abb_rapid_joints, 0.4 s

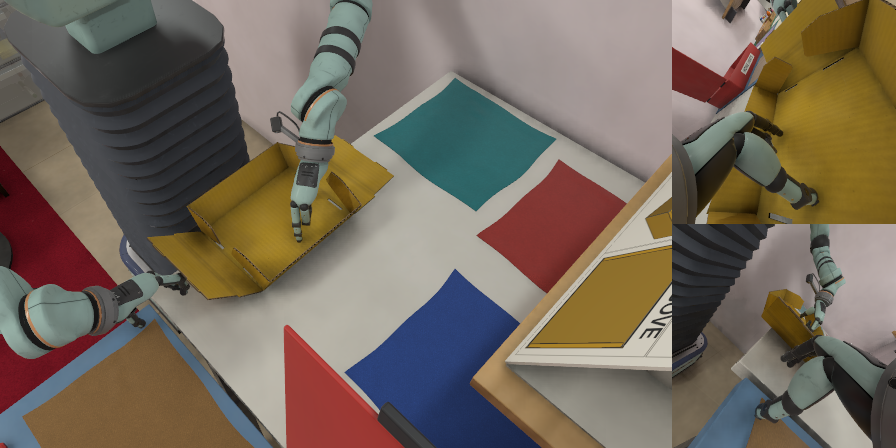R joints 47 60 -71 73 -59 62 63, 441 -262 26, 0 19 -98, 1 98 19, 66, tips 13 1 104, 17 79 107, 4 79 106. L joints 51 33 -70 85 63 -46 22, 470 22 12, 0 -1 -100, -57 82 -1, 57, tips 14 9 102, 13 -85 105, 5 -37 63. Torso joints 313. Base. Camera 915 -334 780, -42 41 -81, 71 71 -1
T_ROB_R: MoveAbsJ [47.1,60.3,-71.4,73.4,-59.3,61.9,63.3], vmax, fine, tool0;
T_ROB_R: g_MoveTo 65.8;
T_ROB_R: Set_thumb [12.8,0.5,104.5];
T_ROB_R: Set_index [17.4,79.0,107.1];
T_ROB_R: Set_middle [3.6,78.8,105.5];
T_ROB_L: MoveAbsJ [51.1,32.5,-69.8,85.1,63.0,-46.0,22.1], vmax, fine, tool0;
T_ROB_L: g_MoveTo 57.1;
T_ROB_L: Set_thumb [14.1,8.8,102.3];
T_ROB_L: Set_index [13.0,-85.1,104.6];
T_ROB_L: Set_middle [5.2,-36.6,62.8];
Set_torso [313.0];
Set_base [0.0,0.0,0.0];

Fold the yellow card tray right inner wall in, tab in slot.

T_ROB_R: MoveAbsJ [47.0,58.8,-70.7,75.3,-58.4,59.7,65.6], vmax, fine, tool0;
T_ROB_R: g_MoveTo 57.5;
T_ROB_R: Set_thumb [12.9,10.0,105.0];
T_ROB_R: Set_index [17.4,77.4,107.2];
T_ROB_R: Set_middle [3.7,74.6,105.5];
T_ROB_L: MoveAbsJ [50.8,32.0,-70.2,84.1,62.9,-45.8,21.8], vmax, fine, tool0;
T_ROB_L: g_MoveTo 42.4;
T_ROB_L: Set_thumb [16.3,6.4,102.5];
T_ROB_L: Set_index [13.6,-74.2,106.6];
T_ROB_L: Set_middle [5.0,-36.6,63.2];
